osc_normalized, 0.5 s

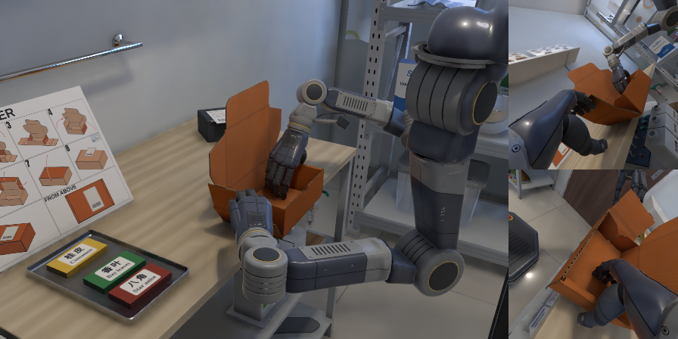R 459 -76 784, 10 -13 -99, -1 99 -14, 78, tips 15 0 124, 21 94 125, 4 93 125, -13 90 122, -27 92 108. L 396 230 844, 51 -54 -67, -33 59 -73, 64, tips 15 -8 124, 21 -86 125, 4 -87 125, -13 -87 122, -28 -89 109. Base. Camera -22 970 1372, 44 -79 -43, -87 -50 2

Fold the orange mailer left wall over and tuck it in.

[0.001, -0.002, -0.002, 0.000, 0.000, 0.000, -0.38, -0.003, -0.032, -0.005, -0.001, 0.016, -0.005, 0.000, 0.009, 0.000, 0.000, 0.000, 0.000, 0.000, 0.000, 0.000, 0.172, -0.293, 0.175, 0.318, -0.043, -0.430, -0.34, 0.000, 0.000, 0.000, 0.000, 0.000, 0.000, 0.000, 0.000, 0.000, 0.000, 0.000, 0.000, 0.000, 0.000, 0.000, 0.000, 0.000, 0.000]
